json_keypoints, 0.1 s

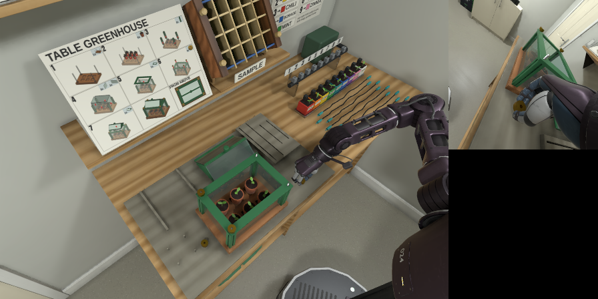R 370 -266 94, 0 0 -100, 71 71 0, 17, tips 12 23 104, 20 53 105, 5 54 105, -8 33 49, -18 34 44. Base. Camera 470 301 926, 20 -57 -80, -94 -35 2
{"arm": {"points": [369.8, -265.5, 214.1, 356.7, -278.8, 94.1, 383.1, -252.6, 94.0], "thumb": [12.2, 23.3, 104.3], "index": [19.7, 52.7, 105.2], "middle": [5.0, 53.6, 105.1], "ring": [-7.8, 33.4, 49.4], "little": [-17.9, 33.9, 44.2]}, "base": [0.0, 0.0, 0.000]}

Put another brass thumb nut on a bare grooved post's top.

{"arm": {"points": [371.3, -261.4, 271.2, 364.0, -269.7, 151.2, 379.1, -253.4, 151.2], "thumb": [13.2, 36.8, 100.3], "index": [18.7, 47.2, 103.2], "middle": [5.0, 47.6, 103.1], "ring": [-7.9, 34.4, 48.2], "little": [-17.7, 33.8, 44.1]}, "base": [0.2, 0.0, 0.000]}
